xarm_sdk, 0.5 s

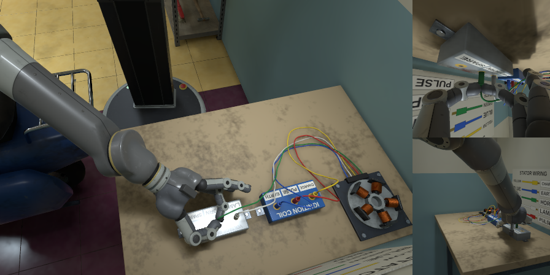R 722 271 65, 41 73 -55, -87 49 0, 0, tips 0 -13 157, 30 97 176, 0 9 159, -30 96 176. Camera 824 208 674, -47 6 -88, 5 100 4
arm.set_servo_cartesian([722.0, 271.1, 64.6, -179.6, 56.6, -118.8])
arm.set_gripper_position(0)
arm.move_thumb(0.0, -12.8, 156.8)
arm.move_index(30.3, 96.9, 175.7)
arm.move_middle(0.0, 8.8, 159.1)
arm.move_ring(-30.3, 95.7, 176.1)

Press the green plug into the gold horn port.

arm.set_servo_cartesian([719.6, 269.3, 65.7, -180.3, 56.3, -119.4])
arm.move_thumb(0.0, 6.9, 143.4)
arm.move_index(30.3, 95.8, 176.2)
arm.move_middle(0.0, -22.1, 134.5)
arm.move_ring(-30.3, 94.5, 176.7)
